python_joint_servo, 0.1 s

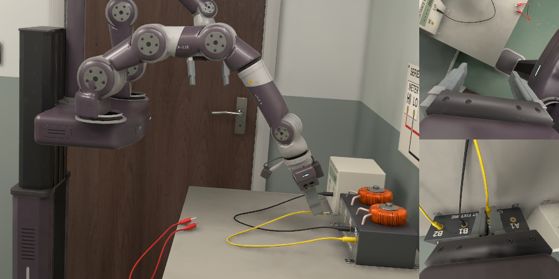R joints 5 54 18 72 22 12 -31, 627 -219 68, 42 4 -91, -10 99 0, 11. L joints 8 -10 4 134 27 49 81, 316 147 330, 14 -32 -94, -96 -29 -5, 94. Torso joints 820. Base. Camera 422 -1832 560, -5 98 -20, 100 6 6
right.servo_j([0.081, 0.940, 0.322, 1.263, 0.382, 0.202, -0.545])
right.gripper.move(0.011)
left.servo_j([0.137, -0.173, 0.077, 2.343, 0.472, 0.847, 1.414])
left.gripper.move(0.094)
torso.move(0.820)
base.move(0.000, 0.000, 0.000)

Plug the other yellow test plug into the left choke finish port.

right.servo_j([0.075, 1.046, 0.218, 1.229, 0.181, 0.211, -0.271])
right.gripper.move(0.000)
left.servo_j([0.138, -0.176, 0.077, 2.346, 0.473, 0.846, 1.413])
